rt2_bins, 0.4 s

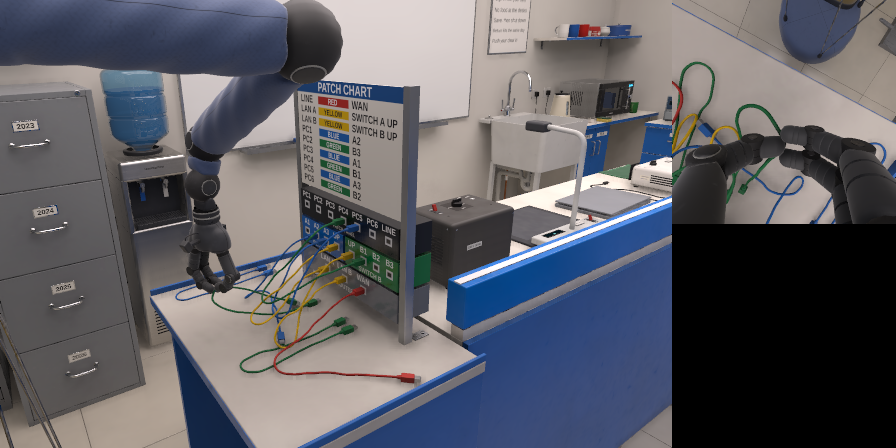R 582 2 908, 1 0 -100, -35 94 -1, 0, tips 0 -10 159, 15 5 160, -15 5 161. Base. Camera 182 -1051 1464, 55 76 -34, 80 -59 -2

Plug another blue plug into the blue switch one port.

0 112 127 183 127 129 194 254 128 128 128 128 128 128 128 128 128 128 128 128
